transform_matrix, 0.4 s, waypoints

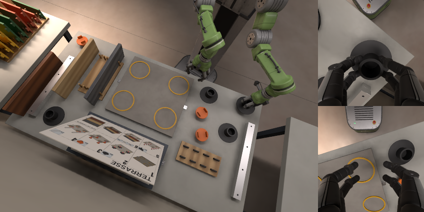R 461 85 940, -1 -1 -100, 0 100 -1, 58, tips 18 -37 147, 18 37 146, -18 37 146, -18 -37 146. L 370 447 859, 0 0 -100, -76 65 0, 34, tips 19 24 146, 18 -26 146, -18 -26 146, -18 26 146. Base. Camera 991 165 1691, -30 -16 -94, -61 79 6
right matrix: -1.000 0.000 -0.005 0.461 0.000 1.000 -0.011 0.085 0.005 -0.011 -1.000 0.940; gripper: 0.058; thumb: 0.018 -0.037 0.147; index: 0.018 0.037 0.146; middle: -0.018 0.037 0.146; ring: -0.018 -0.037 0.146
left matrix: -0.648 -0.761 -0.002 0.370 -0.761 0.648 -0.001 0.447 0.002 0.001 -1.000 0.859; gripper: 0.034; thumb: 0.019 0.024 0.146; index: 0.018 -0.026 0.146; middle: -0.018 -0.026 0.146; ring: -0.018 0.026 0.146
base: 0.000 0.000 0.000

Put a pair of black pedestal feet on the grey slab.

right matrix: -1.000 0.000 -0.001 0.444 0.000 1.000 0.000 0.226 0.001 0.000 -1.000 0.893; thumb: 0.018 -0.038 0.146; index: 0.018 0.036 0.147; middle: -0.018 0.036 0.147; ring: -0.018 -0.036 0.147
left matrix: -0.648 -0.761 -0.002 0.370 -0.761 0.648 -0.002 0.447 0.003 0.000 -1.000 0.859; gripper: 0.020; thumb: 0.019 0.009 0.140; index: 0.018 -0.003 0.138; middle: -0.018 -0.004 0.138; ring: -0.018 0.003 0.138
